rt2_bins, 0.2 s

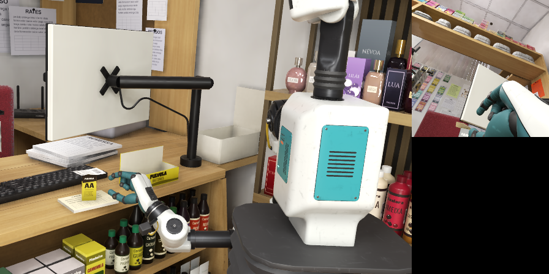R 467 -293 95, 86 -50 -13, 1 -23 97, 13, tips 15 27 124, 15 66 125, 7 43 75, -10 40 66, -21 39 59. Camera 339 889 526, -10 -97 -23, -99 8 8

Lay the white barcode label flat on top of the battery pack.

1 128 128 128 128 128 128 220 128 128 128 128 128 128 128 128 128 128 128 128 128 128 128
